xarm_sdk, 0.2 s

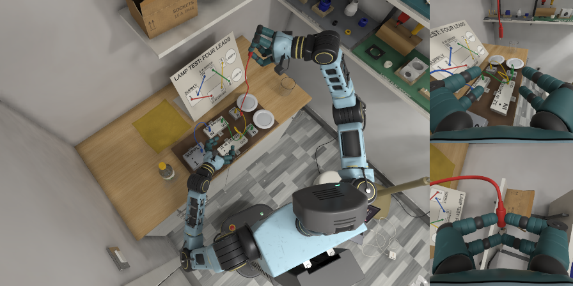R 590 -45 656, 63 71 -31, 14 29 95, 7, tips 19 -12 108, 19 11 108, -19 6 107, -19 -6 107. L 460 76 255, 57 -77 -28, -81 -59 -4, 60, tips 19 38 120, 19 -38 120, -19 -38 120, -19 38 120. Base. Camera 133 267 1260, 32 -14 -94, -40 -92 0
right.set_servo_cartesian([590.0, -45.4, 656.4, 108.1, 4.6, 139.7])
right.set_gripper_position(52)
right.move_thumb(18.7, -11.6, 108.5)
right.move_index(18.6, 11.4, 108.4)
right.move_middle(-18.6, 5.7, 107.1)
right.move_ring(-18.6, -5.6, 107.2)
left.set_servo_cartesian([460.0, 76.1, 254.6, -171.9, -73.7, -61.7])
left.set_gripper_position(455)
left.move_thumb(18.6, 37.9, 119.9)
left.move_index(18.6, -38.0, 119.8)
left.move_middle(-18.6, -37.7, 119.8)
left.move_ring(-18.6, 37.8, 120.0)
base.move(0.0, 0.0, 0.0)

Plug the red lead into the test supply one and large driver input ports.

right.set_servo_cartesian([589.1, -45.4, 656.8, 108.1, 4.6, 139.7])
right.set_gripper_position(0)
right.move_thumb(18.7, -7.4, 105.6)
right.move_index(18.6, 3.7, 102.9)
right.move_middle(-18.6, 0.2, 103.3)
right.move_ring(-18.6, -0.9, 103.6)
left.set_servo_cartesian([453.6, 59.6, 290.9, -179.1, -73.5, -50.4])
left.set_gripper_position(458)
left.move_thumb(18.6, 37.7, 120.5)
left.move_index(18.6, -38.0, 120.5)
left.move_middle(-18.6, -38.4, 120.6)
left.move_ring(-18.6, 37.6, 120.3)
base.move(0.0, 0.2, 0.0)
